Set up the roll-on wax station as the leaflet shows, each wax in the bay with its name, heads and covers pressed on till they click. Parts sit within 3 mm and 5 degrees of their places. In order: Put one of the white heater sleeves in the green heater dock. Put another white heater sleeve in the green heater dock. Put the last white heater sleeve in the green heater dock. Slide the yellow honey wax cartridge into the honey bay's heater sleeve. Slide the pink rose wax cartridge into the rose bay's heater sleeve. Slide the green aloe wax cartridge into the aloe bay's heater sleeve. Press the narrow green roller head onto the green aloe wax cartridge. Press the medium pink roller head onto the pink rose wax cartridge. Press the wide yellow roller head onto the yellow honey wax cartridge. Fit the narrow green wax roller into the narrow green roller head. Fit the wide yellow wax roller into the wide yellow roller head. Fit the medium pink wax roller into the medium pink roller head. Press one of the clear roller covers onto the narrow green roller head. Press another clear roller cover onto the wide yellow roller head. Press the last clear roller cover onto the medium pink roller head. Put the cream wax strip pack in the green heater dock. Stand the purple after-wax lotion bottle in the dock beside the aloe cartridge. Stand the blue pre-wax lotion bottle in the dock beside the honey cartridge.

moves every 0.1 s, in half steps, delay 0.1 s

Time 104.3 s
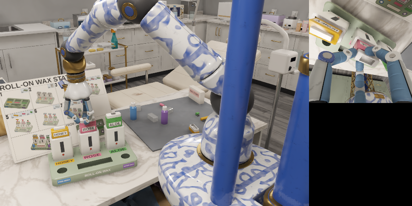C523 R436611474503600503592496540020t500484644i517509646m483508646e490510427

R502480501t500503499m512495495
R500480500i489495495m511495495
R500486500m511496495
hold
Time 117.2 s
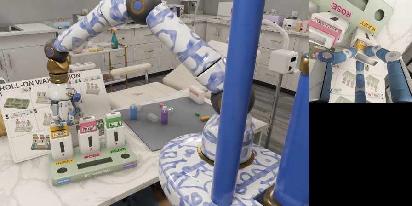C523 R420611467496600498407495463020t500483644i518508646m483508646e492513447

R500524500
hold
hold
R498516499
R500508500
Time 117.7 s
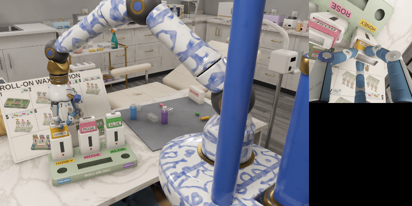C523 R420611467495600498407495463020t500484644i518508646m483509646e492513447

hold
R500508500
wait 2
R498504499t500508497i483492492m516492492
R498498499t500506497i485494493m514493493
R500492500t500505498i486494494m513493494
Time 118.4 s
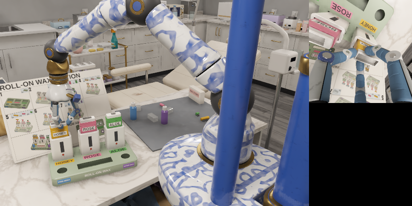C523 R420611467497600498407496463020t500483644i518508646m483509646e492513447

R500484500i487495494m512494494
R500480500t500504499i488495495m511495495
R500480500i489495495
R500488500i489496495m510495495
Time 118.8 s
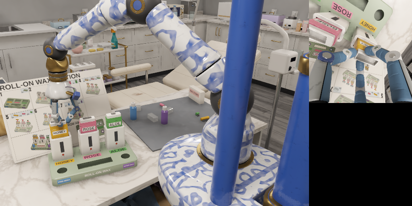C523 R420608467497600498407496463021t500483645i518508646m483508646e493512446

R500494500i490496495
Rt500504498
hold
Rm510496496
R500506500
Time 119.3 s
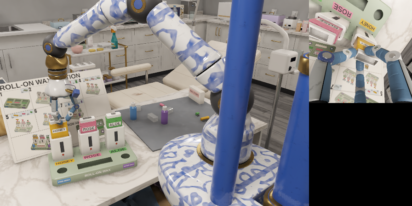C523 R420607467497600498407496463021t500483645i518508646m483508646e493512446

R500516500t500503499
R500516500
R500512500
hold
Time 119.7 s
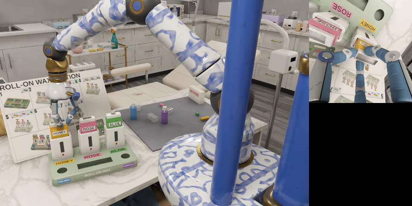C523 R420609467497600498407496463021t500483645i518508646m483508646e492513447

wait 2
R501500498t500503499i493497497m507497497
Rt500501500i498499499m502499499
Rt500499500i501500500m499500500
Rt500499500i501501500m499501500
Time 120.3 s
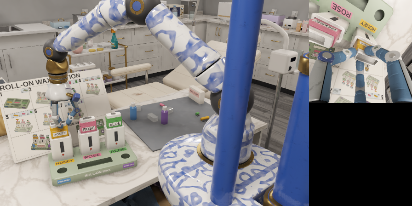C523 R420610467497600498407496463023t500481645i519508646m482509647e492513447

Rt500498500i502501500m498501500
Rt500497500i502502500m498501500
Rt500494500i505504500m494504500
Rt500492501i505505500m494505500
hold
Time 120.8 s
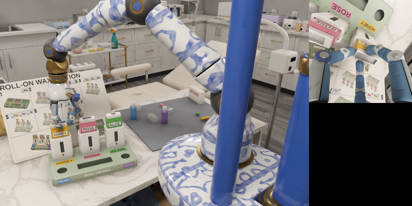C523 R420610467497600498407496463032t500477645i522510646m479511647e492513447

Ri502503500
hold
hold
R501472503t500499500
R507444505500502500500
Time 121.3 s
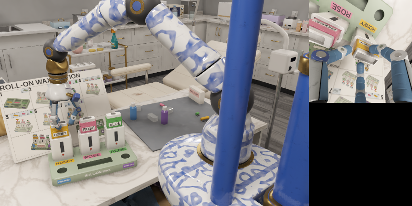C523 R420610467497600498407496463041t500472646i525514646m475514647e493512447

R527426518500508500500
R548428534501514498500
R569454552502522496500
R583482560500526496500
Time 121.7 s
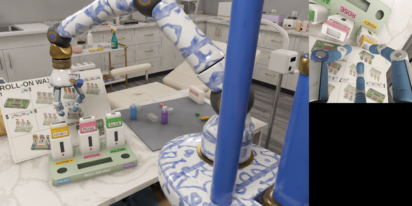C523 R425597471496600498405496468041t500471646i525514646m475514647e499506446

R588504563500526496500
R589516566500528496500
R587522565502528496500
R589524566502526496500
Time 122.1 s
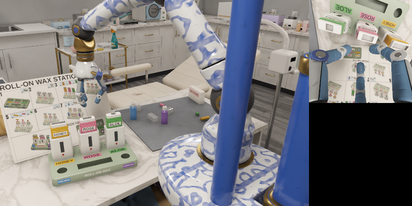C523 R443596484498600499401498487041t500471646i525514646m475514647e508500448

R587522565499526497500
R588524563499528497500
R588524563500528496500
R588522563500526496500
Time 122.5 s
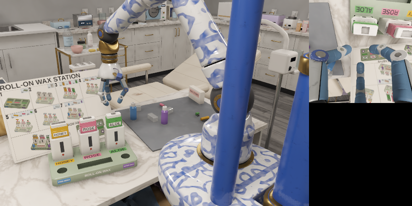C523 R464602499500600499400500509041t500471646i525514646m475514647e516498453

R587522565500526496500
R587524565502526496500
R587524565502526496500
R589524566499528497500
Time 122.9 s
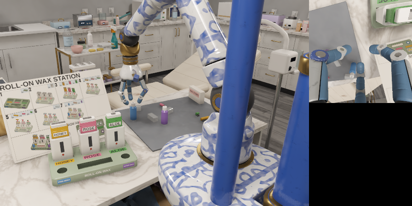C523 R483607513502600499404502528041t500471646i525514646m475514647e520499459

R589524566499528497500e511516533
R587524565499528497500e511520533
R585522564502526496500e516522538
R587522565502526496500
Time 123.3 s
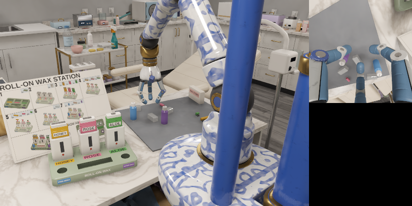C523 R499612525503600497411504545041t500471646i525514646m475514647e523502465

R588524563499526497500
R588524563499528497500
R587524565499528497500
R587524565501526498500
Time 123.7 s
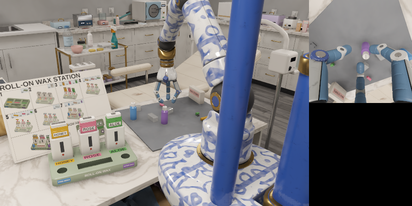C523 R518617538504600495421507561041t500471646i525514646m475514647e528509475

R588524563501526498500
R585524564501526498500
R585528564499526497500
R584534561499526497500
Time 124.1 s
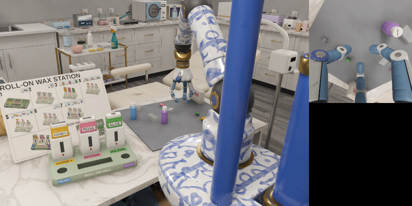C523 R539622553505600493437508577041t500471646i525514646m475514647e536522489

R578546556501524498500
R568556550501522498500
R545558533501514498500
R521552516
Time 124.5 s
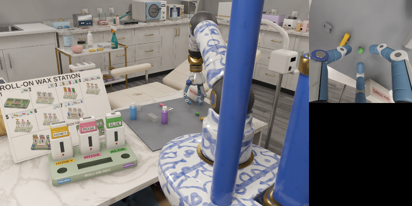C523 R553631563505599491449510586041t500471646i525514646m475514647e543534496

R505532504
R500512500502500501500
hold
hold
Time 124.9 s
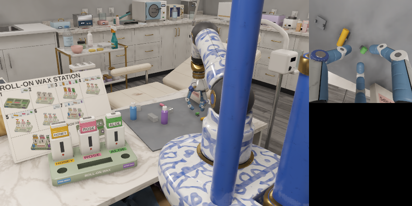C523 R556638566505599491451510587041t500471646i525514646m475514647e544540499

R502510501500502500500
R504520502
R504528502500502500500
R501530503
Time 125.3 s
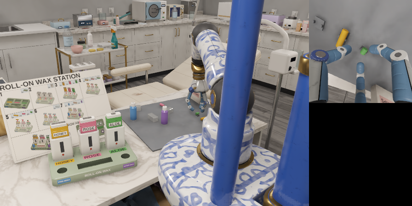C523 R556640566505599491452510587041t500471646i525514646m475514647e545541499

R501526503
R500518500
R501508498
hold
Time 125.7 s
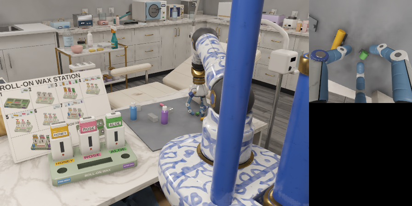C523 R557646566504599491453510588041t500471646i525514646m475514647e545545501

R500500500
hold
Rt500502500i498499500m502499500
R498500499t500507500i493496500m507496500
Rt500511500i490494500m510494500
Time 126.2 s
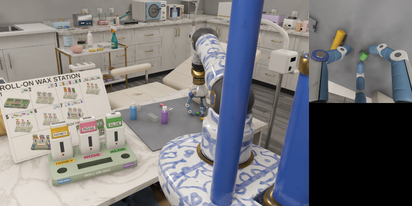C523 R556646566504600491453510588037t500474646i523513647m477513647e545545501

Rt500511500i490494500m511494500
Rt500501500i498499499m502499499
Rt500504498i494496497m506496497
Rt500504500i499500500m501500500
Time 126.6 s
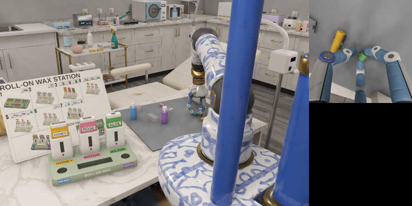C523 R556646566504600491453510588020t500481646i516509646m484509646e545545501

Rt500502499i497499499m503498499
Rt500503499i494497498m507497498
Rm507497497
Ri493497497m507497497
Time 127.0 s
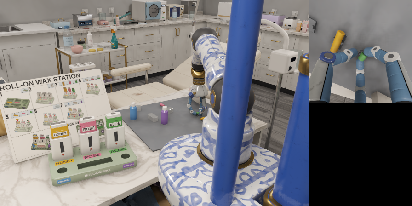C523 R556646566504600491453510588014t500486645i514507646m486507646e545545501

hold
hold
hold
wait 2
R500498500
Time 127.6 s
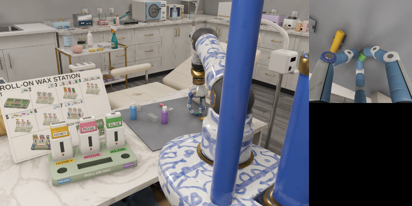C523 R556646566504600491453510588014t500487644i514507646m486507646e545545501

R500486500
R500474500
R500464500
R500460500
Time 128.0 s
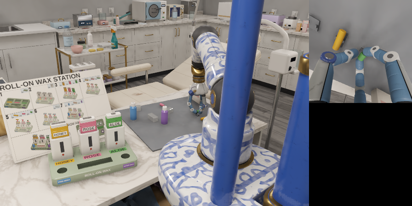C523 R556643566504600491453510588013t500487644i514506646m486506646e545544500

R500472500
hold
hold
hold
hold
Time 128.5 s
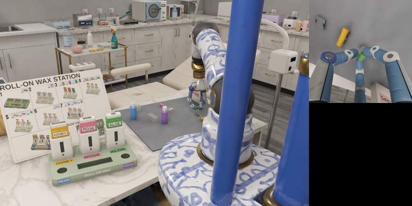C523 R556638566504600491453510588013t500487644i514506646m486506646e545540499

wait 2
R479490482500502500500
R458478462
R437468444
R426464435500502500500
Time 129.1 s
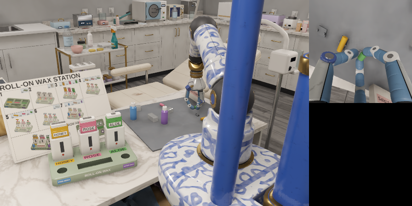C523 R549635559504600492454509588013t500487644i514506646m486506646e540531495

R420460430e446430450
R420460428
R420460428498502499500
R420460428
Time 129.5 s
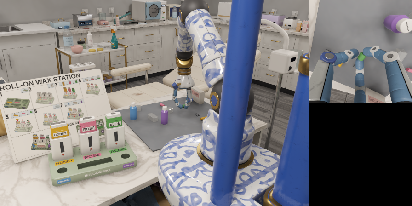C523 R534628546504600492454509589013t500487644i514506646m486506646e532520486

R420462430497502501500
R418462429497502501500
R418460429
R420460430498502499500
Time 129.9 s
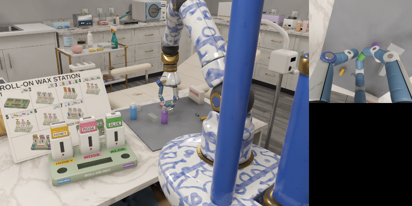C523 R514618529504600492456509589013t500487644i514506646m486506646e523507471

R420462430
R420462428497502501500
R420462428497504501500
R420462430
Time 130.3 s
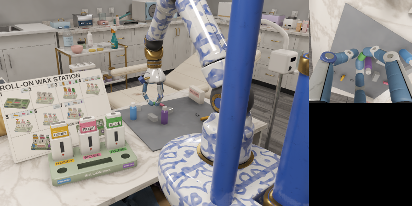C523 R500611516503600491457509590013t500487644i514506645m486506646e520501462

R421462430
R420462430499502502500
R420462430
R420464430
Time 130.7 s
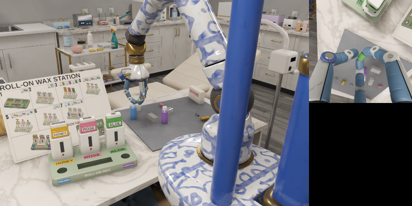C523 R480602499503600491459509591013t500487644i514506645m486506646e517496449

R420470430498502499500
R423478431
R442498448
R463514466499502502500
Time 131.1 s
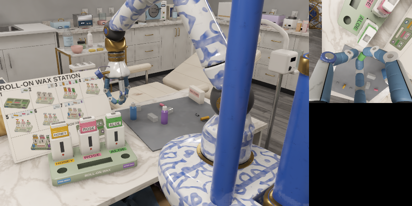C523 R466598487503600491460510591013t500487644i514506645m486506646e514495444

R480516485
hold
R500500500
hold
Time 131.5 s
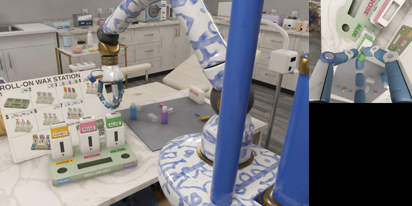C523 R462600484502600491460510591013t500487644i514506645m486506646e512496443

hold
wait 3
R499512502501500498500
R498526504
R497528503501502498500
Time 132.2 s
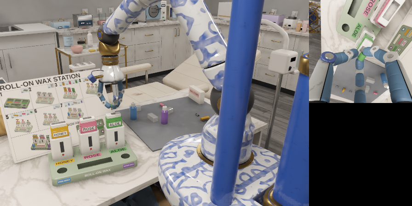C523 R462602484503600491460510591013t500487644i514506645m486506646e511497443

R500522500
R501516498
R500512500
hold
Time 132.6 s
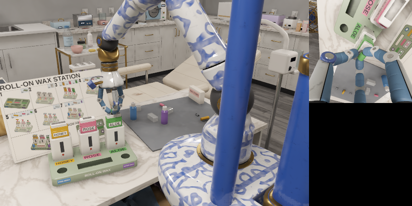C523 R462606484504600491461510592013t500487644i514506645m486506646e509498444

Ri494499498
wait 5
Rt500498501i497501499m503501499
Rt500493502i503504501m497505501
Rt500489502i507507501m493507501
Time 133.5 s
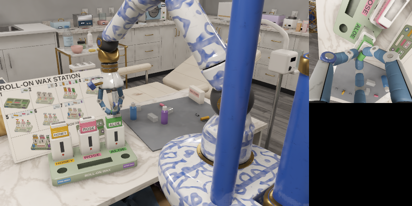C523 R462607484503600491461509592013t500486645i514505645m486505645e509499444

Ri507507501m492507501
Ri508506502m492506502
Ri507505502m493505502
Ri507505502m493505502
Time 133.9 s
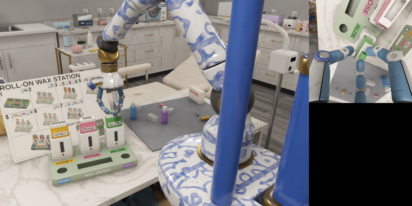C523 R462607484503600491461509592028t500476647i518511645m482511645e509498444

Rm493505502
Ri506504502
Rm494503502
Ri506503503m495503503
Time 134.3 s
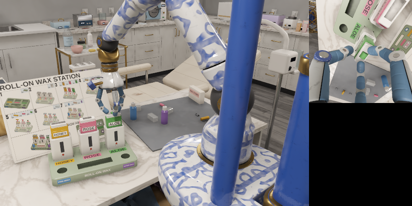C523 R462606484503600491461509592033t500476647i521513646m479513646e509498444

R500502500m495503503
R502484501
R502464501i505502502m495502502
R500450500i499499500m500499500
R500454500i496497499m503497499
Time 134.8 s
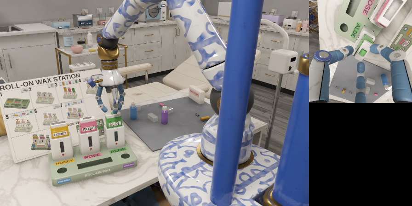C523 R462603484503600491461509592040t500476647i526515648m475515648e511497443

R500472500m504497498
R500490500i497498499
Rm502499499
hold
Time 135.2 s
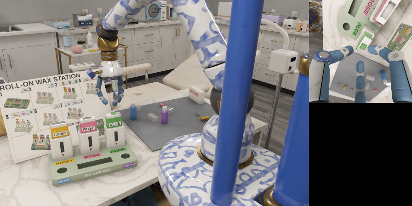C523 R462597484503600491461510592034t500476647i522513647m478512647e513495442

R504500502t500497500i502501499m498501500
R522504514t500491500i507504499m493504500
R544508530498498499500t500486500i512507500m488507500
R568512545t500485500i514508500m486508500
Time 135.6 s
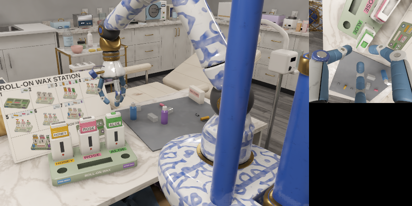C523 R467597487504599491461510591048t500467647i527516646m473516647e514495443

R581514553496498498500
R589516557496498498500e516500522
R590516559496498498500t500498500
R590516559
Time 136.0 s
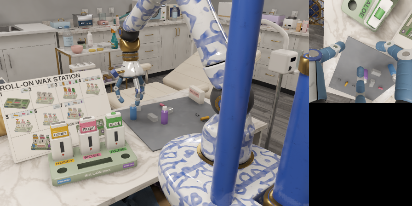C523 R482600497504599488460512591069t500457647i537521647m463521647e517495447

R592516560499498497500
R590516559497498497500
R590516559496498498500
R588516558498498499500
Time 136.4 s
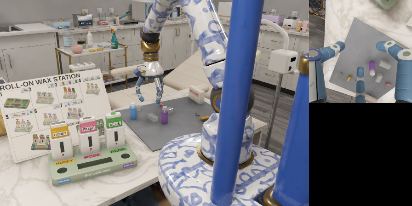C523 R501604510506599486459515590070t500457647i537522646m463521647e521496454

R591516557499498497500
R590516559499498497500
R590518559499498497500
R590518559498498499500
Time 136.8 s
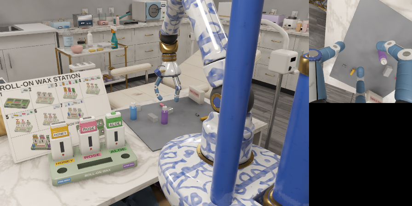C523 R523608524507599484457517589070t500457647i537522646m463521647e527501466

R590516559498496499500
R588516558499498497500
R588516558499498497500
R588518558499498497500
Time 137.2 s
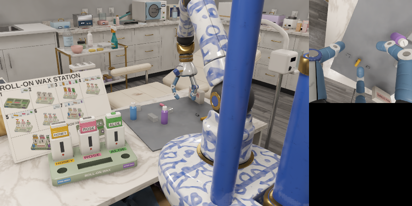C523 R542611536508598483456519588070t500457647i537522646m463521647e533509477

R589520557498498499500
R587526556498498499500
R580532553499498497500
R557538538
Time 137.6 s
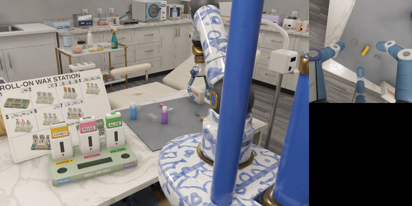C523 R560617547509598480455522586070t500457647i537522646m463521647e541520488

R532538523
R514524508
hold
R500500500
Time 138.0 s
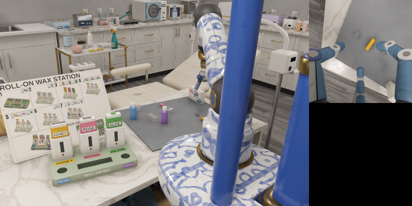C523 R565622550510598481455522586070t500457647i537522646m463521647e544524492

hold
R499502502
R500518500
R500538500
R499556502
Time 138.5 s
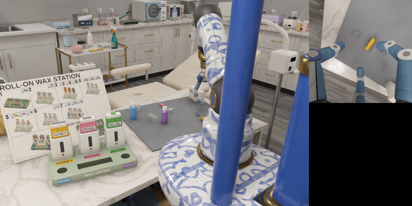C523 R565624551510598481455522586070t500457647i537522646m463521647e544526493

R501564503
R502558501
R500542500
R498522499
